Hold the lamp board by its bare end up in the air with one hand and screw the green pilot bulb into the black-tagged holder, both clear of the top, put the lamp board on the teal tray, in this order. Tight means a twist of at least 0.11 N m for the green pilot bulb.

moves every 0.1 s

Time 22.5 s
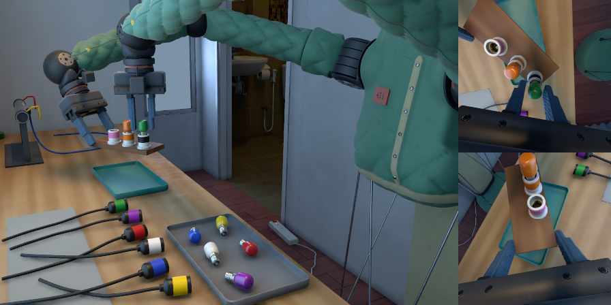C515 R419568521551582473453500412069e473491627 L448556501500600499600500506021e529469409

hold
hold
hold
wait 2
L501500500501523501500e496510498
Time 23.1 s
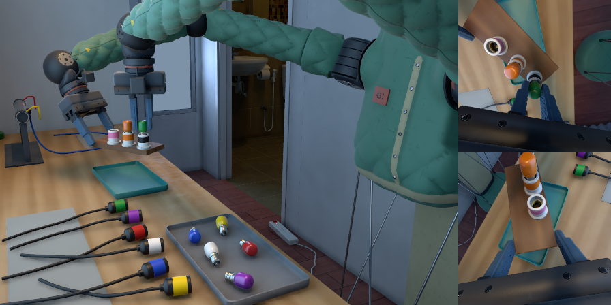C515 R419568521551582473453500412069e473491627 L448556501500600499600500502020e529469409

L501500500501547501500
L501500499500557500500e493524492
L501500499500557500500
L501501500500557500500e494521495
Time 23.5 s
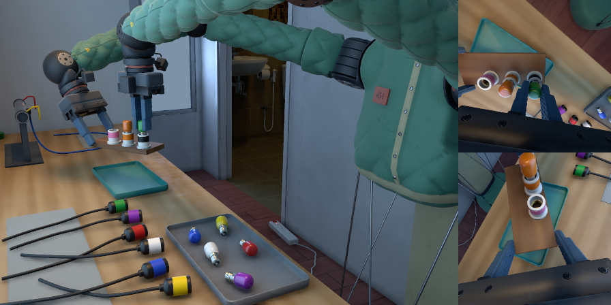C515 R419568521551582473453500412069e473491627 L448556501500600500568500427020e528477405

L501501500500557500500
L501500500500557500500e494521496
L501501500501557500500
L502500499500556500500e495519497
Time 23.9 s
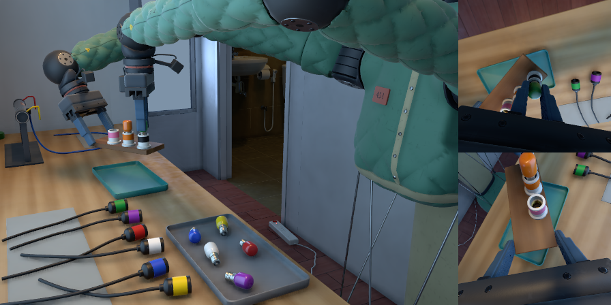C515 R419568521551582473453501412069e473491627 L448556501500600500490500400020e526485403

L501501499500555500500e496515499
L501500500500555500500
L501500500500556500500e495518499
L501501500500555500500
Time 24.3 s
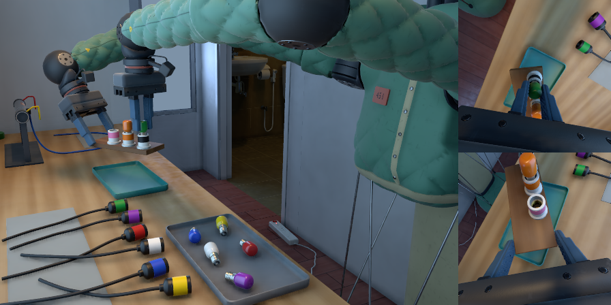C515 R419568521551582473453500412069e473491627 L448556501500600500427500432020e525491401

L502501500500554500500e496515500
L502501500500555500500
L501500500500554500500e496514501
L501501500500555500500e496512502
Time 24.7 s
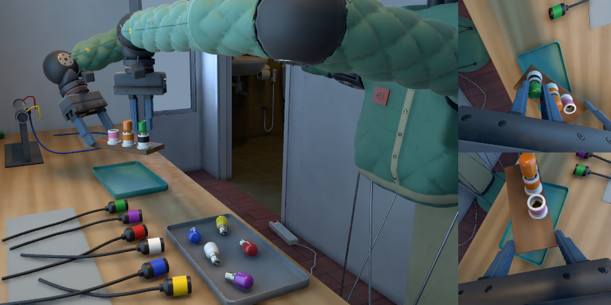C515 R419568521551582473453500412069e473491627 L448556501500600500400500506020e524497400

L501500499500555500500
L502500499500556500500e496512502
L501501499500556500500
L501501500500555500500e496511503
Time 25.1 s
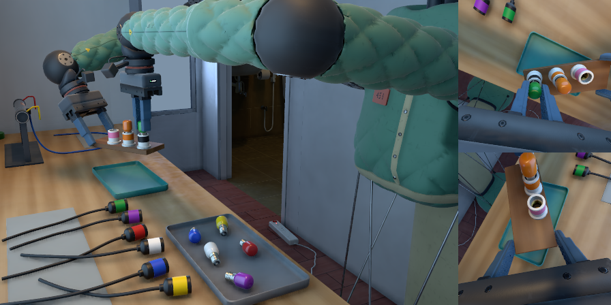C515 R419568521551582473453500412069e473491627 L448556501500600500444500583020e524501399

L501501500500556500500
L502501500499556500500e497511502
L502501499499555500500e496509504
L501500499499556500500
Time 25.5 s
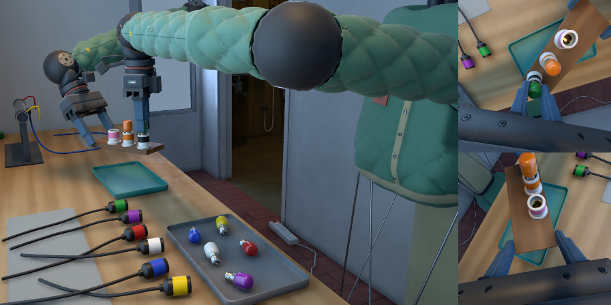C515 R419568521551582473453500412069e473492627 L448557501500600500522500598020e523505399

L501501499500551500500e497508503
L501501500500532500500
hold
L501500500499502500500
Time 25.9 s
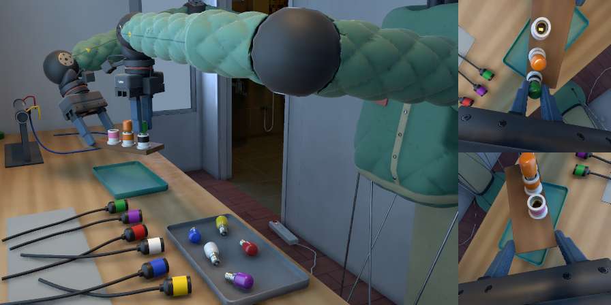C515 R419568521551582473453500412069e473492628 L448557501500600500557500582020e523507399

hold
hold
L501500499500500501513
hold
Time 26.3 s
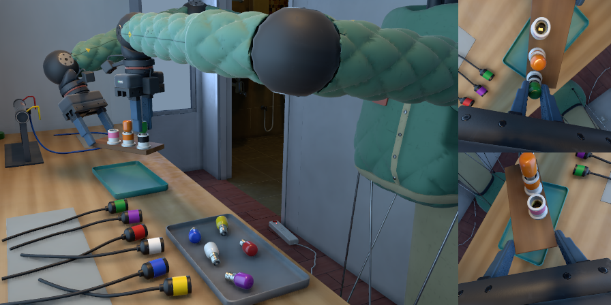C515 R419568521551582473453500412069e473492628 L448557501500600500558500582020e523507399

hold
hold
L502501500500496500500
L502501500500477500500
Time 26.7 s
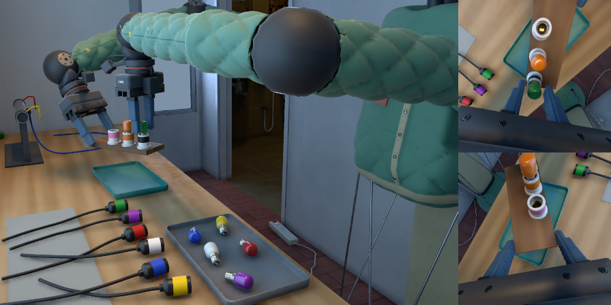C515 R419568521551582473453500412069e473491627 L448557501500600500553500585033e523507399

L501500499500456500500e499495503
L501500499500446500500
L502500499499445500500e500494502
L502500500499444500500
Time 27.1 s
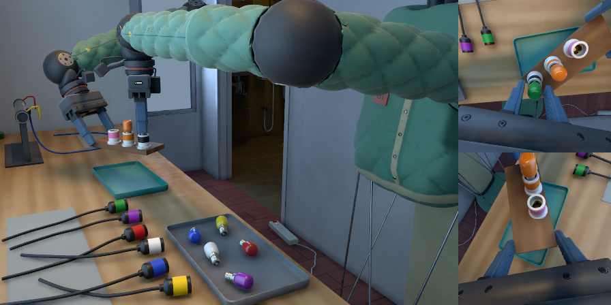C515 R419568521551582473453500412069e473491627 L448557501500600500477501597033e523504399

L501499500500444500500e499492504
L501501500500445500500
L501500499500444500500e500492503
L501500499500444500500
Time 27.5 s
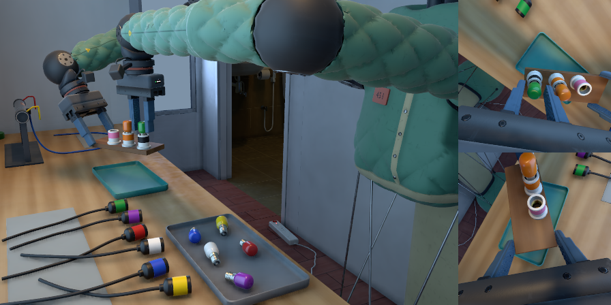C515 R419568521551582473453500412069e473491627 L448557501501600500413501549033e523500400

L501499499500444501500e500490504
L502501500500445500500
L502500500500444500500e500491504
L501500499500445500500
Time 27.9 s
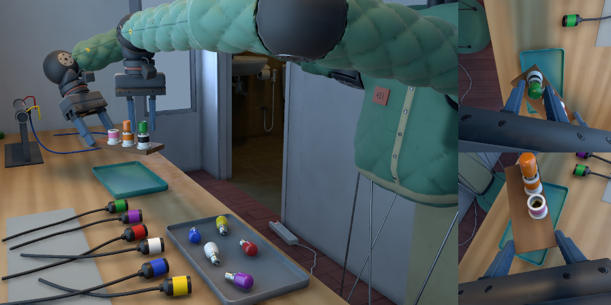C515 R419568521551582473453500412069e473491627 L448557501500600500402500479033e524495400

L501500499500443500500e500490505
L502500500500445500500
L501500500500445500500e501488505
L501500500500444500500
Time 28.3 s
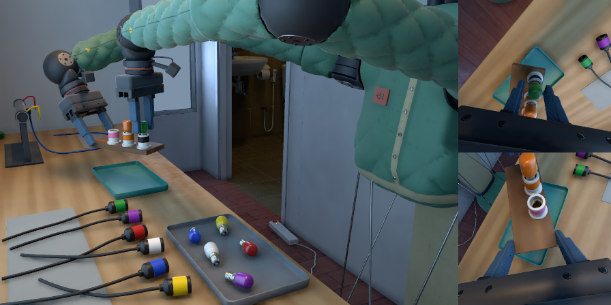C515 R419568521551582473453500412069e473491627 L448557501500600500458500409033e525490402

L501499499500443500500e501487506
L502500499500443501500
L502500499500445500500e501487506
L501500499500445500500
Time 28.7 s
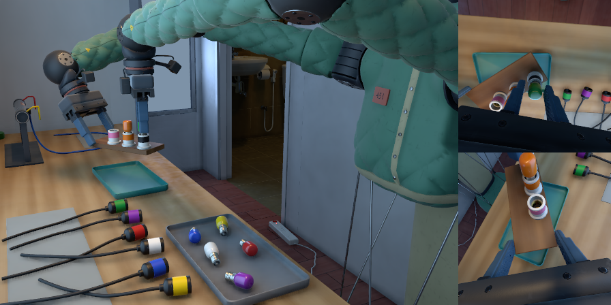C515 R419568521551582473453500412069e473491627 L448557501500600500539500408033e527483404

L501500499500444500500e501486508
L501500500500445501500
L502500500500443500500e502484510
L502500500500442500500
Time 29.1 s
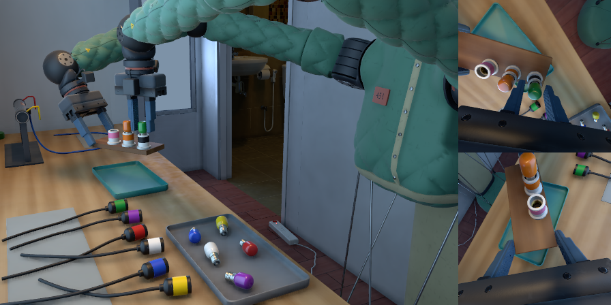C515 R419568521551582473453500412069e473491627 L448557501500600500590500457033e528475407

L501500499500441500500e502482512
L501500499500443501467
L501500499500463501500
L502500500500485500500
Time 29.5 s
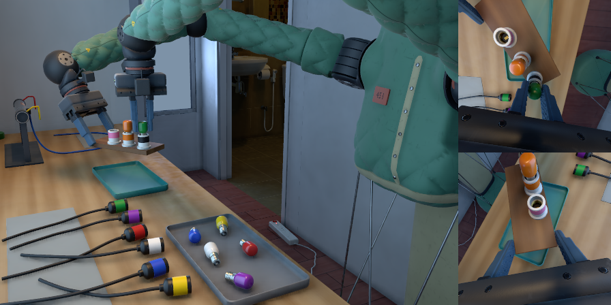C515 R419568521551582473453500412069e473491627 L448557501500600500595500532021e530468410

L501500499
hold
hold
hold
L502500500500524500500e496511498
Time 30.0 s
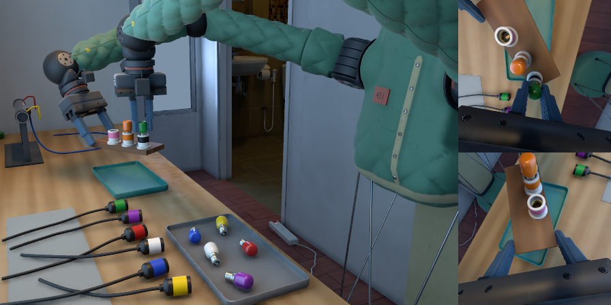C515 R419568521551582473453500412069e473491627 L448557501500600500595500532021e530468410

L501500500500549500500
L501501499500558500500e493525491
L501501499500558500500
L502501500500556500500e493523494
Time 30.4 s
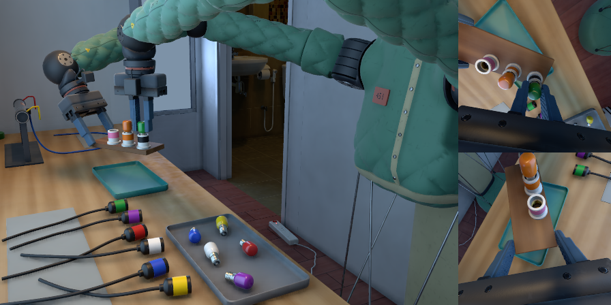C515 R419568521551582473453500412069e473492627 L448557501500600500590500456021e528476406

L501501500500556500500
L501501500500555500500e494520496
L501501499500556500500
R502499499 L501500499500556500500e494519498
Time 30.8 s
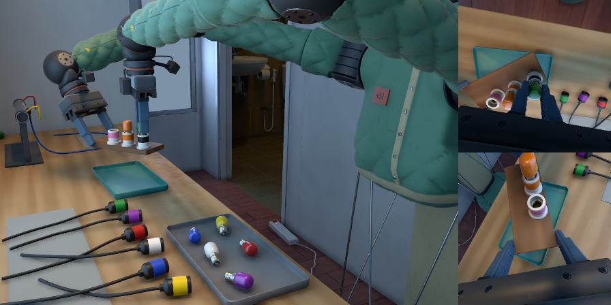C515 R419568521551582473453500412069e473491627 L448557501499600501528501404021e527484403

L501501499499555500500
L501500500499556500500e494517501
L501501500500555500500
L501501500500556500500e495516500
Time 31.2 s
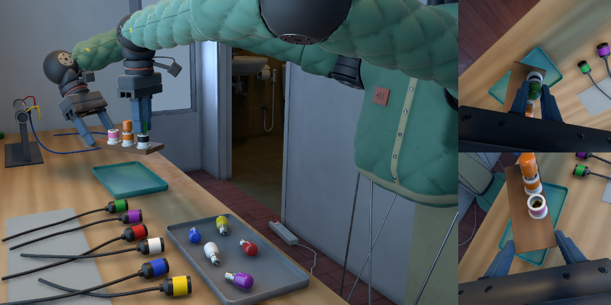C515 R419568521551582473453500412069e473492627 L448557501500600501450501413021e525491401

L501501500500556500500
L502500500500555500500e496513501
L501501500500556501500
L501501500500557501500e496514501
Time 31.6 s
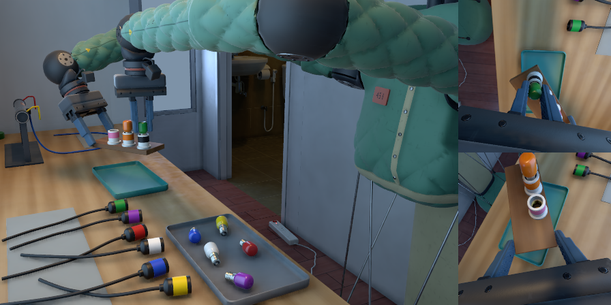C515 R419568521551582473453500412069e473491627 L448557501501600501402501478021e524496400

L501501500500556501500
L501500500500556500500e496512502
L501501500500556500500
L501501500500556501500e496511503
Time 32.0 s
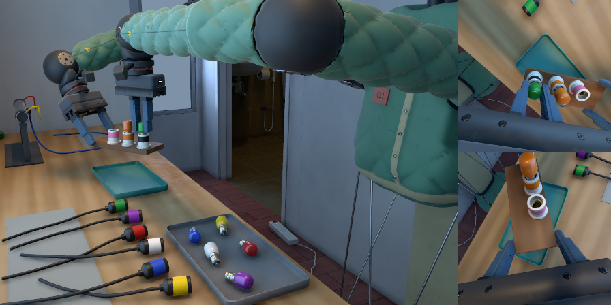C515 R419568521551582473453500412069e473491627 L448557501501600500418501557021e523501400

L501501499500556501500
L501500499500554500500e498509501
L501501500500548500500
L502500500500543501500
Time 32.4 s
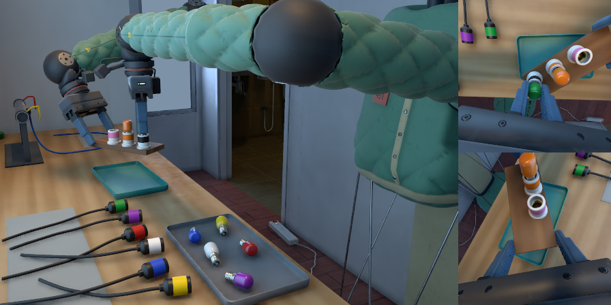C515 R419568521551582473453500412069e473491627 L448558501501600500482500598021e523504399

L502500500500541501500e498509501
L501500499500540500500
L501501500500540500500e498506502
L501501500500537500500
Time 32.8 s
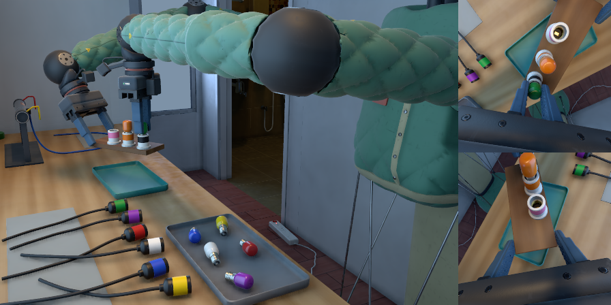C515 R419568521551582473453500412069e473491628 L448558501500600500539500592022e523507399

L502500500500523500500
L502500500500508500500
hold
hold
L501500500501501500513
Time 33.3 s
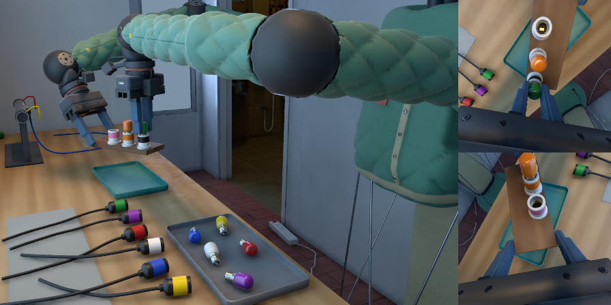C515 R419568521551582473453500412069e473491627 L448558501500600499557501582020e523507399

hold
hold
hold
hold
L502496499
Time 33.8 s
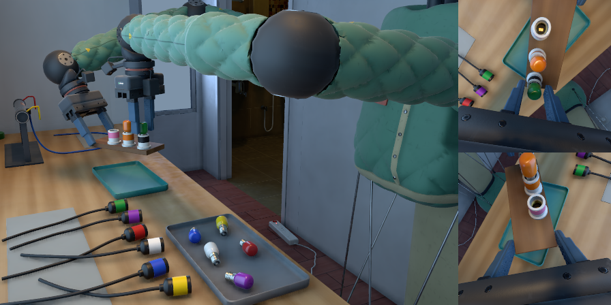C515 R419568521551582473453500412069e473491627 L448558501500600500557500582033e523507399

L502489499
L502481498500499500500
L504474494500496500500e503486499
L507472484500491500500e509483490
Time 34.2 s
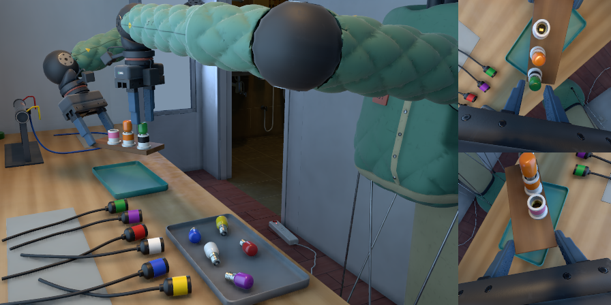C515 R419568521551582473453500412069e473491627 L449550500500600500556500583033e524504399

L511472475500486500500
R503499500500503500500 L515475466500481500500
R505500502500507500500 L517476462500478500500
R507501506499513500500e507508520 L517478461500477500500e522488473
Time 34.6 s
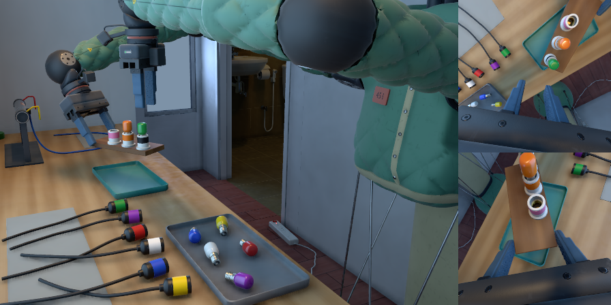C515 R420568521549582471449500414069e474491630 L454539487500600500532500595033e532497388

R509503509499518500500e510516530 L515481467500480500500e520488478
R510510512499523499500e513518535 L511486476500486500500
R511517512500524499500 L507492484500491499500
R510522510500522499500 L504497492
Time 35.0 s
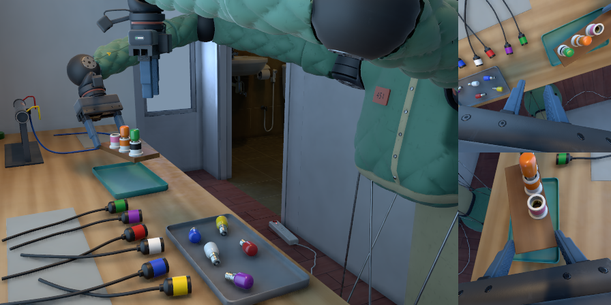C515 R424573526538582457424500435069e481496645 L458533476500600500510500600033e539493380

R508522507499517500500e509514520 L502499497499499500500
R505518505499511500500e505518514
R503512503500506500500e502515508
R503505501e498509500
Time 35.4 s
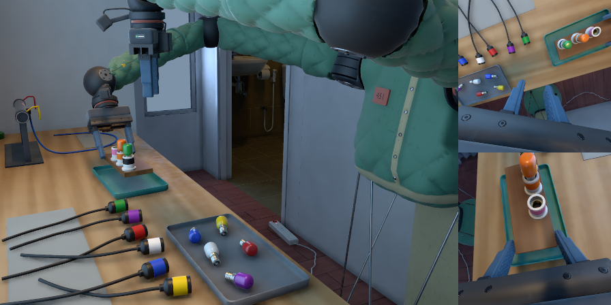C515 R426580528529582450414500449069e484501652 L459533475500600499509501600033e539493380

R502501500 L502500498
hold
L501500499
hold
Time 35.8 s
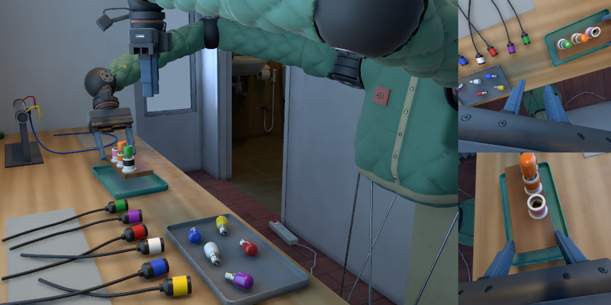C515 R426581528529582451414500450069e484502652 L459532475500600499509501600033e539493380

hold
R501502500499501500500
R502505500
R502510500499500500500 L502500500
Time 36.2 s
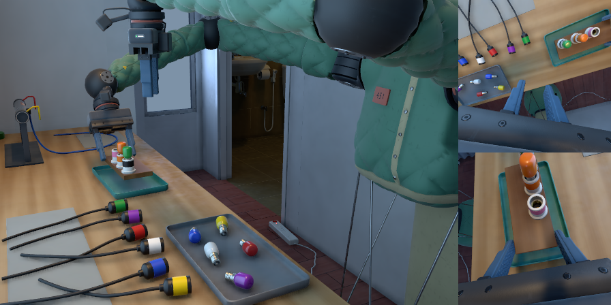C515 R426582529529582450413500451069e484503653 L459532475500600499509501600033e539493380

R501515499
R501517499
R501513499
R502508500
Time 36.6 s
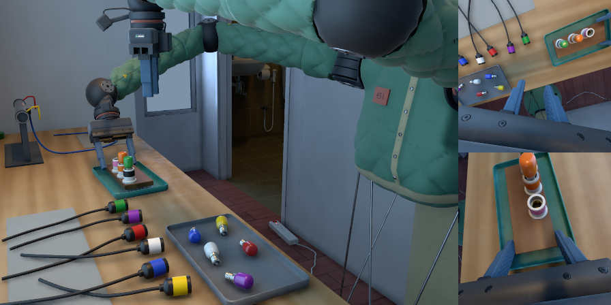C515 R426588528529581450413500450069e483505652 L459532476500600499509501600033e539493380

R502504500
R501502500
hold
L501501499
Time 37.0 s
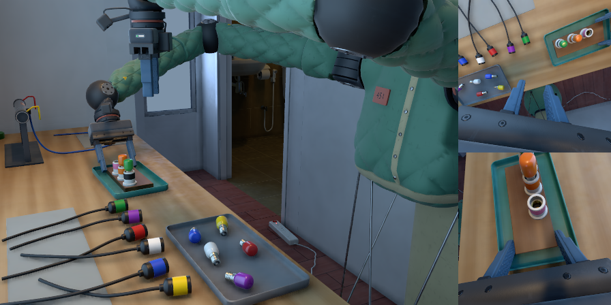C515 R426589529529582450413500450069e483506652 L459532476500600499509501600033e539493380

hold
R502500499499500500515
R502501499500500501500
hold
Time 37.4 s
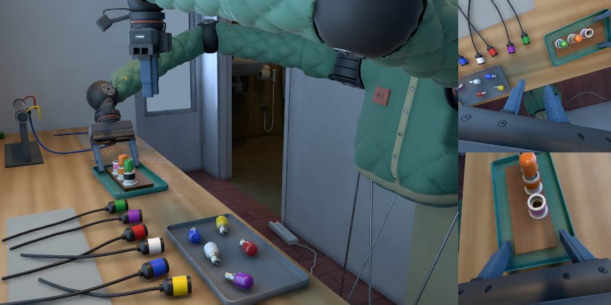C515 R426590528528582450413499450084e483506652 L459533475500600499509501600033e539493380

hold
hold
R501498500
R501495500
R500487501
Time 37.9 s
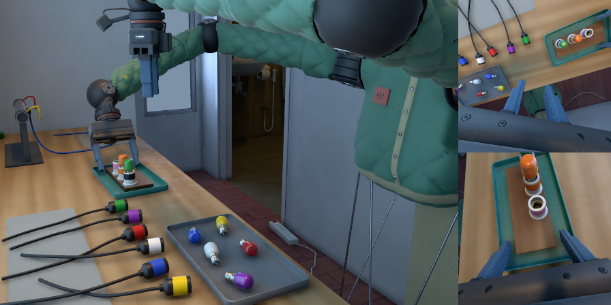C515 R426589528528582450413499450084e483505652 L459533475500600499509501600033e539493380

R499478503
R498469505
R497462507e504487502
R496459508
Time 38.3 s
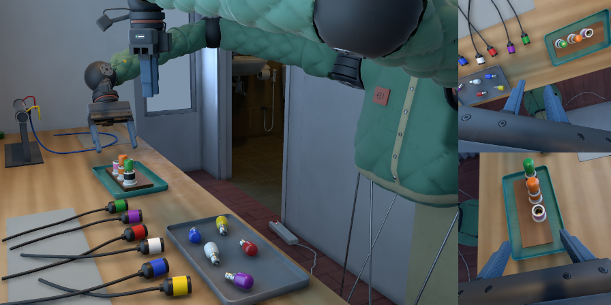C515 R424574531528582449413499450084e486502655 L459533475500600499509501600033e539493380

R496459508
R497468507
R499478504
R500489502
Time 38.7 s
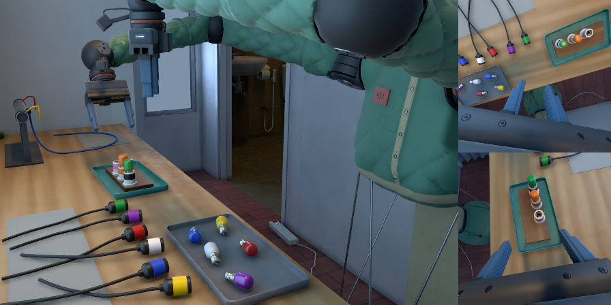C515 R423562534528582450413499450084e488498657 L459533475500600499509501600033e539493380

hold
hold
hold
hold
